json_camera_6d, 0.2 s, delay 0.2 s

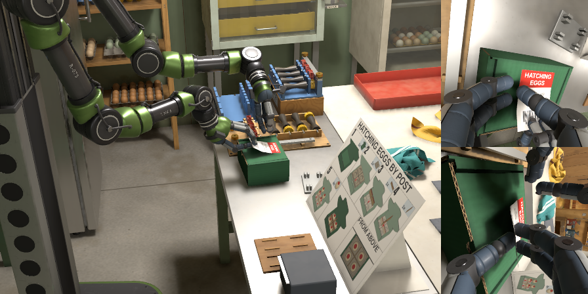R 95 -14 1966, 88 34 34, 45 -82 -36, 0, tips 0 -6 145, 12 7 146, -12 7 146. L 153 -61 2023, 17 98 8, 25 4 -97, 4, tips 0 11 146, 12 -10 147, -12 -9 147. Base. Camera 1051, -4 -87 -48
{"right": {"position": [0.095, -0.014, 1.966], "rotation": [-0.154, -0.471, 0.869, 0.452, -0.815, -0.362], "gripper": 0.000, "thumb": [0.000, -0.006, 0.145], "index": [0.012, 0.007, 0.146], "middle": [-0.012, 0.007, 0.146]}, "left": {"position": [0.153, -0.061, 2.023], "rotation": [0.954, -0.182, 0.240, 0.250, 0.039, -0.967], "gripper": 0.004, "thumb": [0.000, 0.011, 0.146], "index": [0.012, -0.010, 0.147], "middle": [-0.012, -0.009, 0.147]}, "base": [0.000, 0.000, 0.000]}

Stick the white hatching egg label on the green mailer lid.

{"right": {"position": [0.096, -0.014, 1.966], "rotation": [-0.154, -0.471, 0.869, 0.452, -0.815, -0.362], "gripper": 0.000, "thumb": [0.000, 0.003, 0.141], "index": [0.012, -0.001, 0.142], "middle": [-0.012, -0.001, 0.143]}, "left": {"position": [0.158, -0.051, 2.008], "rotation": [0.954, -0.182, 0.240, 0.250, 0.039, -0.967], "gripper": 0.004, "thumb": [0.000, 0.011, 0.145], "index": [0.012, -0.010, 0.147], "middle": [-0.012, -0.010, 0.147]}, "base": [0.000, 0.000, 0.000]}
